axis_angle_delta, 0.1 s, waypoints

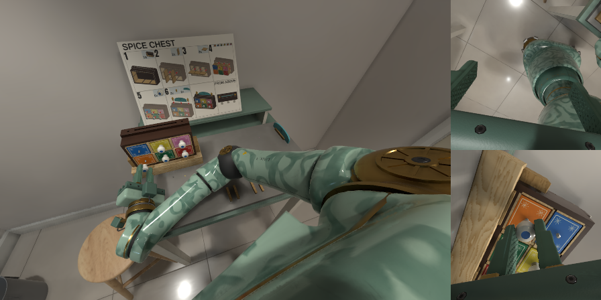R 531 -4 896, 94 -34 -5, 25 59 77, 21. L 307 274 1086, 0 0 -100, 0 -100 0, 110. Base. Head -37 49. Camera 156 -47 1305, 53 -40 -75, -61 -80 0

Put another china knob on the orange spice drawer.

right position: 0.6 -0.5 0.2; rotation: 0.96 0.28 0.03 0.4; gripper: 0.0
left position: -0.1 0.0 0.0; rotation: 0.02 -0.99 -0.14 0.3
base: 0.0 0.0 0.0
head: 0.1 0.0
